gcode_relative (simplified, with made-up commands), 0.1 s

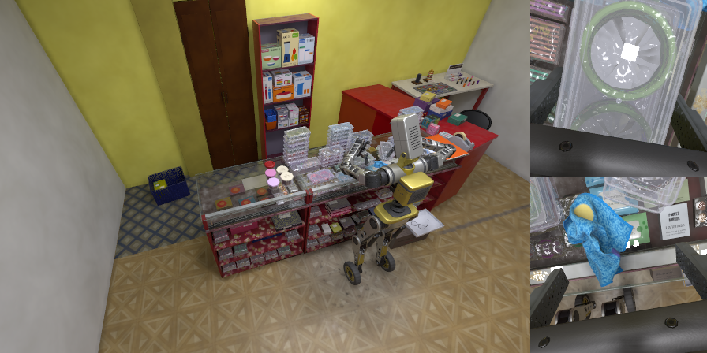R 379 -267 1053, 34 1 -94, 0 -100 -1, 110. L 502 -77 964, 1 -35 -94, -100 -2 0, 99. Base. Camera -851 1189 2359, 71 -21 -68, -32 -95 -5

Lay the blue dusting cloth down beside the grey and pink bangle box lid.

T1 G91 G1 X0.0 Y0.0 Z0.0 A0.0 B0.0 C0.0 S110.0
T2 G91 G1 X0.0 Y0.0 Z0.0 A0.0 B0.0 C0.0 S93.2
